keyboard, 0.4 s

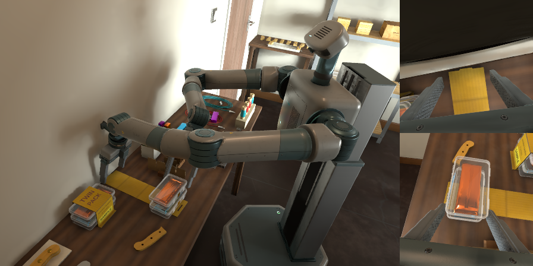R -22 763 804, -25 82 -51, -90 0 44, 89. L -287 797 863, -21 97 11, 43 0 90, 100. Camera 833, 5 56 83, 100 -8 0

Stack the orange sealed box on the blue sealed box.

R> d3 f8 x4 L> a2 f8 w2
